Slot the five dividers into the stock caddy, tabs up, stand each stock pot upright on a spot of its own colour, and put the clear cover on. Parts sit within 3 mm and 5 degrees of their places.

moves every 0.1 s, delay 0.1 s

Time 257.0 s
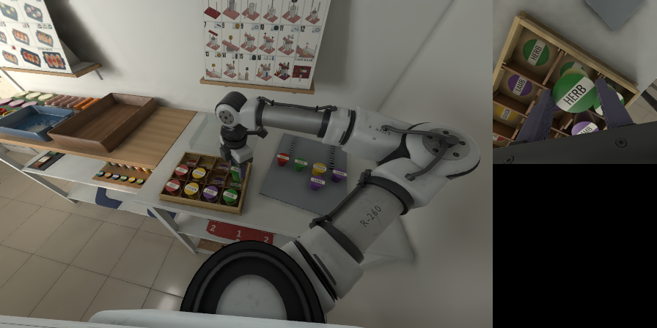C549 R492611339501600500556500417048e573548298

hold
hold
hold
R499507501
R499515501
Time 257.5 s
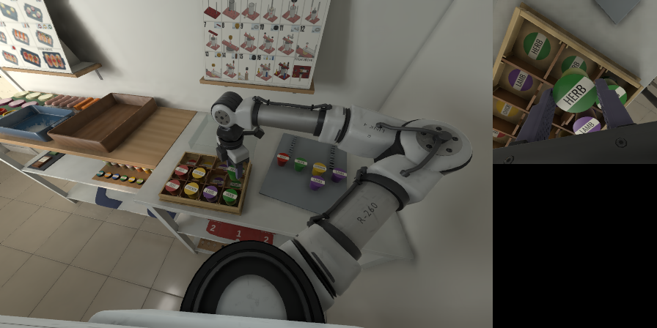C549 R491610339500600500556500417048e572548300

R500523501
R500526501
R500523500
R500516500500500500510
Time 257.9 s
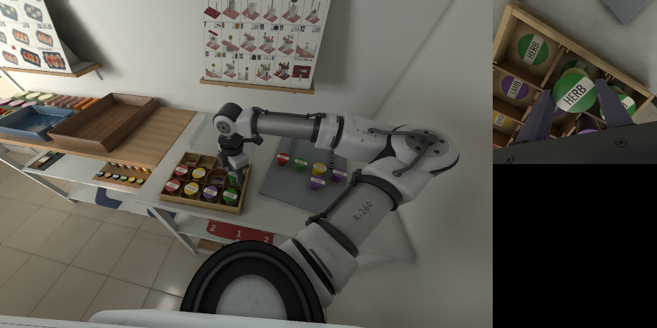C549 R490619340500600500556500417048e572552302

R500508500
R500502500
hold
hold
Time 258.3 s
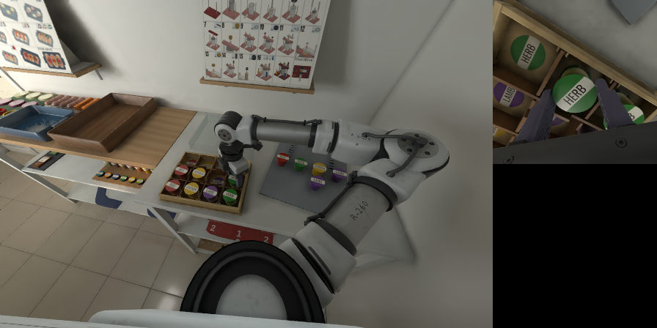C549 R490623339500600500556500417049e572555303

hold
R500499500
R500491500e500492497
R504483500
R518476499
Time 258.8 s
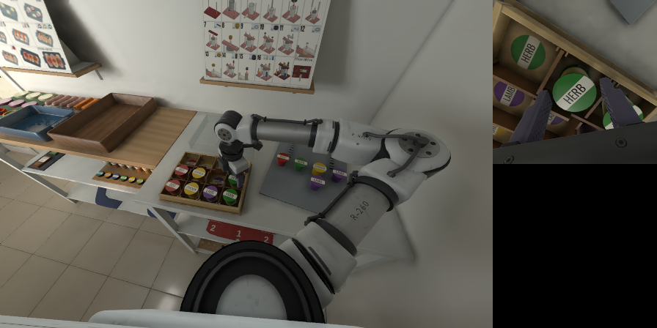C549 R490622339500600500556500417058e572553302

R534476498
R548484498
R555495498e525505454
R558500498e523506452
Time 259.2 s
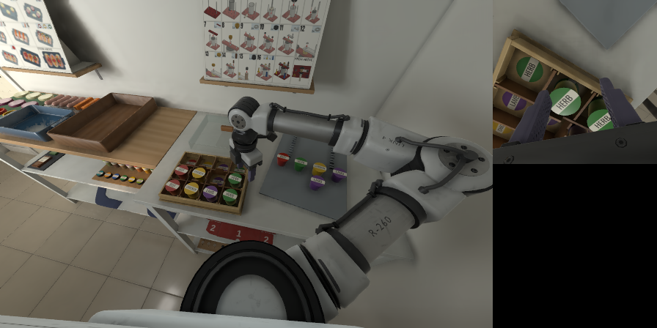C549 R503613339500600500556500417058e579551291

R559500497e519508454
R558500498e516509456
R558500498e512509459
R558500498e509508462
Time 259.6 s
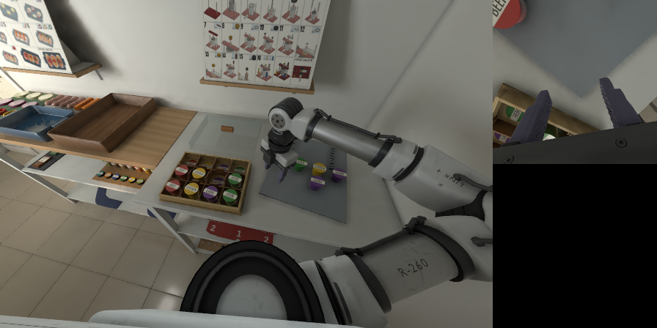C549 R527613338500600500556500417058e588555271

R558500498e506507466
R557500498e504506471
R554500498e503506475
R542500499e502504482
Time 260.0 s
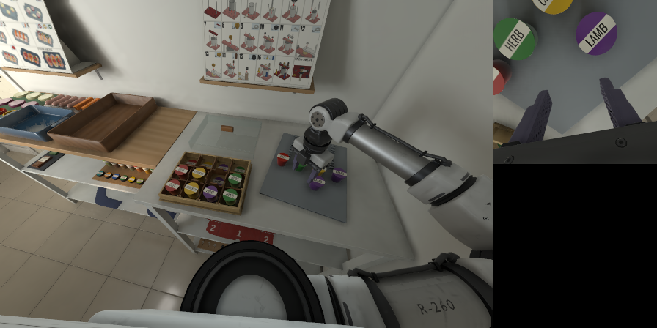C549 R552613337500600500556500417058e591558256

R528500499
R513500500
R504500500
hold
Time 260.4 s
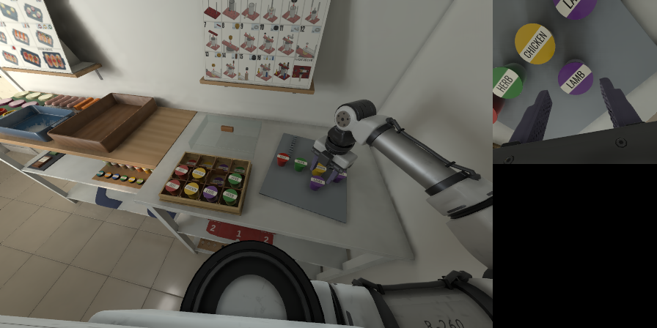C549 R565613337500600500556500417058e591560251

hold
R500505500
R500512499
R500518499
R500520500
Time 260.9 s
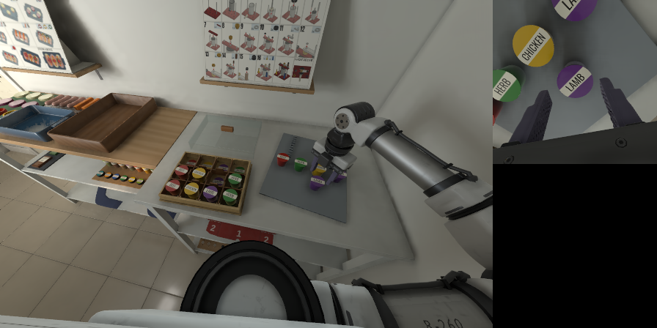C549 R565615337500600500556500417058e591561251

R500518500
R499513500
R500507500
hold
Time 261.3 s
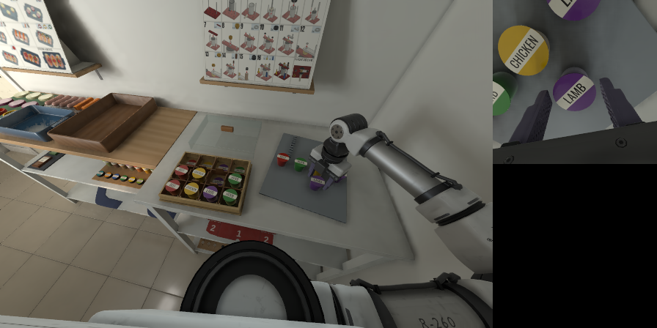C549 R565623337500600500556500417058e592565251

R500500500
R500500500500500500488
hold
hold
hold
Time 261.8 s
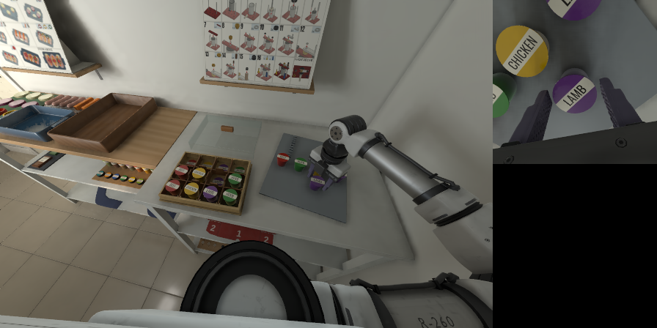C549 R565623337500600500556500417054e592566251

R500498500
R500491500e499492500
R499481500e498486500
R493468500
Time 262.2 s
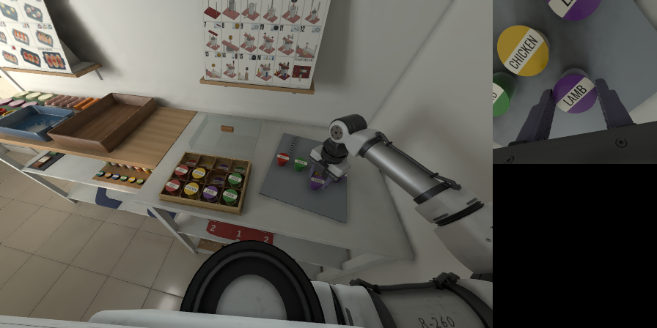C549 R565622337500600500556500417048e592564251

R483461501
R466471503
R451488503e496487522
R444499504e495489528
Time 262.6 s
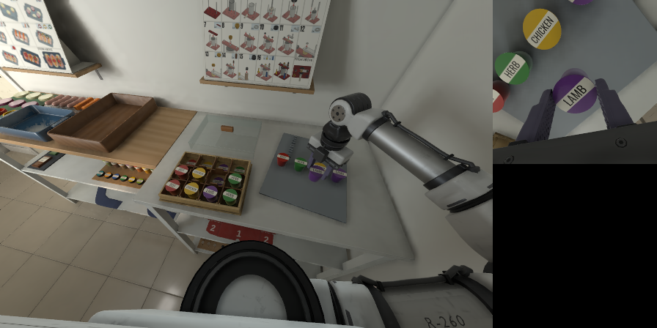C549 R558609337500600500556500417048e591557254

R443501504e494490532
R443502504e492492536
R443502504e490493539
R443502504e487491541
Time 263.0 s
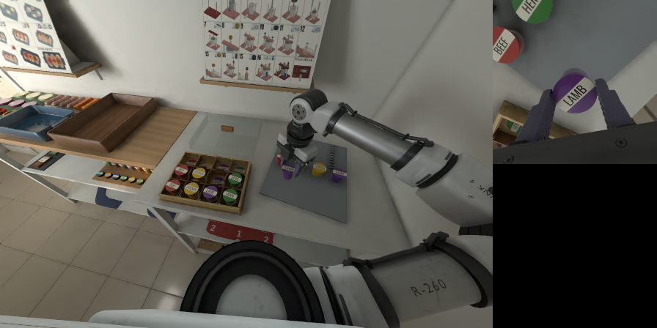C549 R534608339501600500556500417048e588553267

R442501504e483489543
R442502503e480492545
R443502504e476491545
R443501504
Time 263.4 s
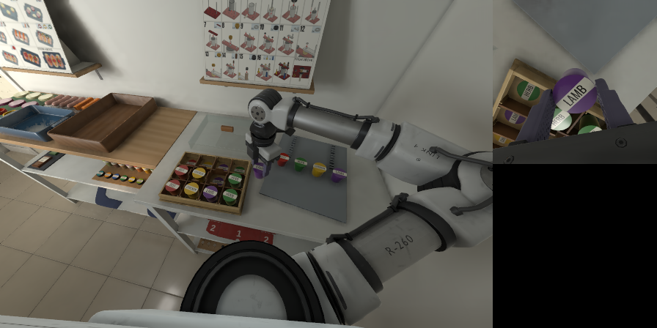C549 R510609340501600500556500417048e581549286

R443501504
R444501504
R448501504e468510543
R460500502e474514534
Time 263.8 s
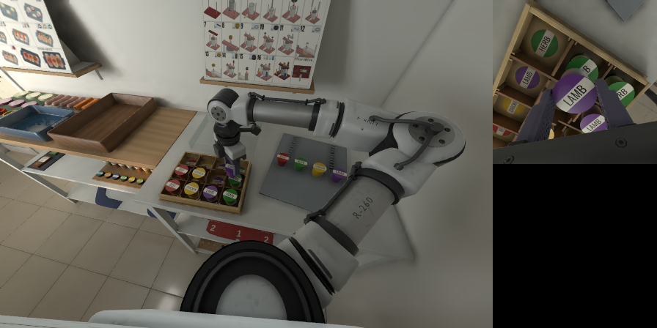C549 R486610342501600500556499417048e567546305

R473501502e482508521
R487500501
hold
hold
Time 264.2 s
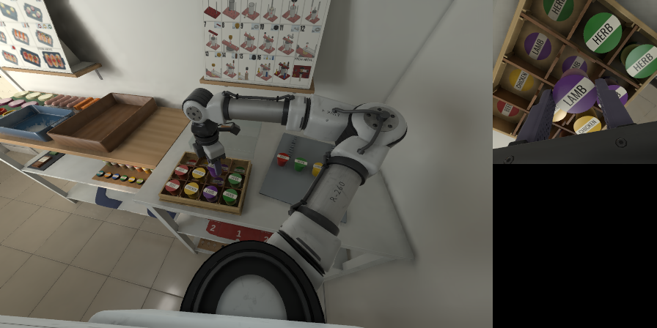C549 R473610343501600500556500417048e558549315

hold
R501507500
R501516500
R501524500
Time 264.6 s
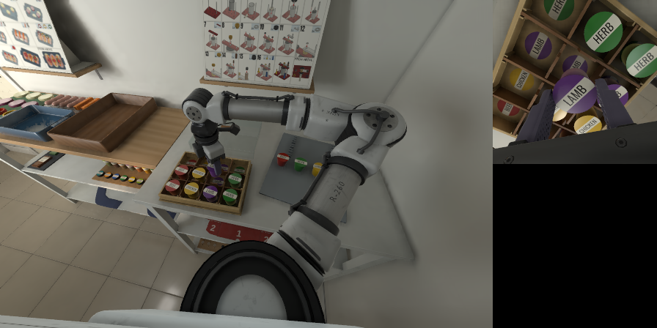C549 R473611343500600500556500417048e559549315

R500528500
R500524500
R500516500500500500510
R500507500
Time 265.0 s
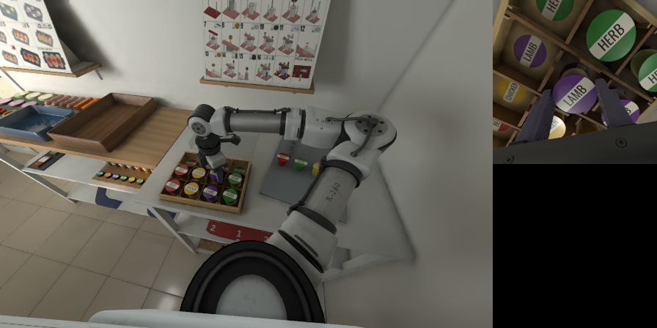C549 R473622342500600500557500417048e559555317

hold
hold
hold
hold
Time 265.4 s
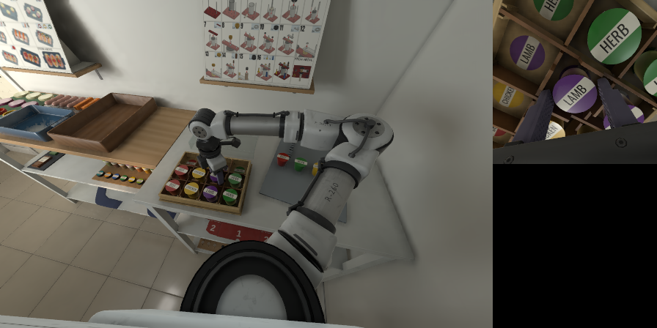C549 R473623342500600500556500417058e559556317

R501499500
R501493500e502493497
R503485500
R514477501
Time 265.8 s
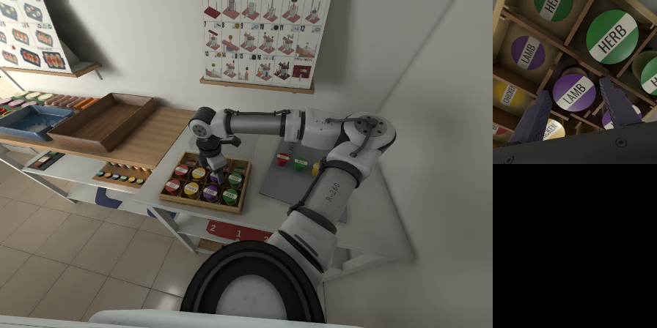C549 R473621342500600500556500417058e559555316

R528474501
R542482501
R551493501e534502462
R555500501e533505459
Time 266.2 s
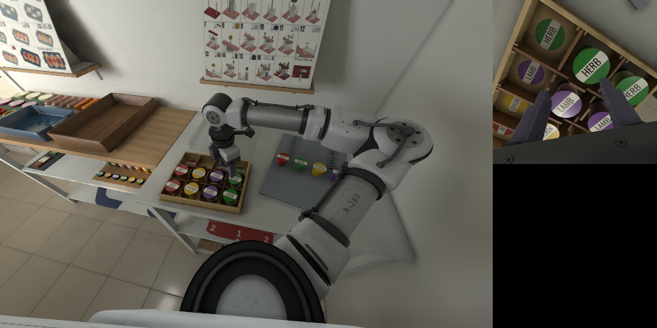C549 R487613343500600500556500417058e567552308

R555501501e530506458
R554500501e526507459
R555500501e522507460
R555500501e519507461
